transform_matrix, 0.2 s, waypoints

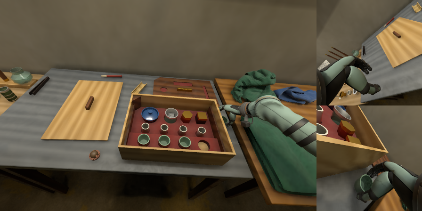R 444 -484 36, 0 0 -100, 99 16 0, 53, tips 13 7 105, 18 71 105, 3 73 105. L 517 358 172, -1 -1 -100, -100 -1 1, 42, tips 12 -12 105, 18 -67 105, 3 -67 105. Base. Head -19 35. Camera 191 -29 525, 63 -27 -73, -32 -95 7
right matrix: -0.155 0.988 -0.001 0.444 0.988 0.155 -0.005 -0.484 -0.005 -0.002 -1.000 0.036; gripper: 0.053; thumb: 0.013 0.007 0.105; index: 0.018 0.071 0.105; middle: 0.003 0.073 0.105
left matrix: 0.006 -1.000 -0.011 0.517 -1.000 -0.006 -0.010 0.358 0.010 0.011 -1.000 0.172; gripper: 0.042; thumb: 0.012 -0.012 0.105; index: 0.018 -0.067 0.105; middle: 0.003 -0.067 0.105
base: 0.000 0.000 0.000
head: -0.332 0.610

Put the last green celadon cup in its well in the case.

right matrix: -0.155 0.988 -0.001 0.444 0.988 0.155 -0.005 -0.484 -0.005 -0.001 -1.000 0.033; gripper: 0.043; thumb: 0.013 0.011 0.105; index: 0.018 0.065 0.105; middle: 0.003 0.068 0.105
left matrix: 0.004 -1.000 -0.011 0.517 -1.000 -0.004 -0.012 0.358 0.012 0.011 -1.000 0.172; index: 0.018 -0.066 0.105
head: -0.331 0.610
